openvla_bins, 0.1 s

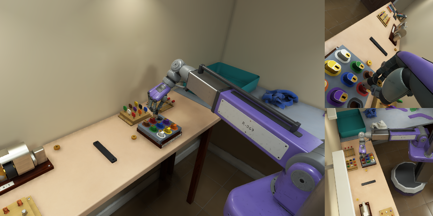R -33 9 1028, -20 75 63, -75 30 -59, 12, tips 15 34 122, 24 61 122, 7 60 122, -8 29 65, -17 31 57. Base. Camera 684, 8 -84 -54

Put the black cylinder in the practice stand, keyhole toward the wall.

130 131 137 128 125 126 0 128 128 128 128 128 128 128 128 128 128 128 128 128 128 128 128 128 128
